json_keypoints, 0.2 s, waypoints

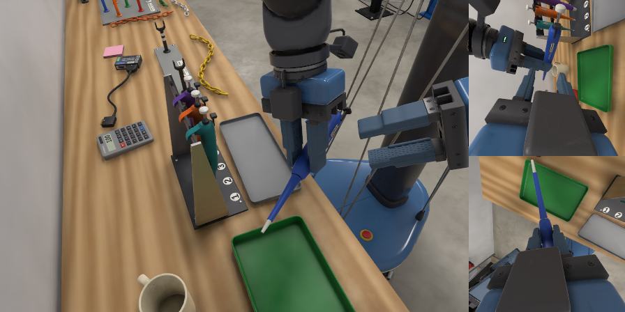R 515 292 277, 2 33 -94, 49 -82 -28, 26. L 443 332 313, 77 -47 -43, -34 26 -90, 46. Base. Camera 687 537 607, -18 -65 -74, -93 35 -8
{"right": {"points": [512.2, 252.8, 390.3, 503.2, 310.9, 283.2, 525.9, 273.0, 270.6]}, "left": {"points": [350.5, 388.5, 364.1, 432.0, 340.6, 283.3, 454.2, 323.3, 342.6]}, "base": [0.0, 0.0, 0.000]}

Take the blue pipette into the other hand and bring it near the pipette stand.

{"right": {"points": [512.4, 259.3, 396.0, 505.2, 315.2, 288.2, 524.2, 281.4, 276.9]}, "left": {"points": [350.5, 388.3, 364.1, 431.9, 340.3, 283.3, 454.2, 323.1, 342.6]}, "base": [-0.1, 0.0, 0.000]}
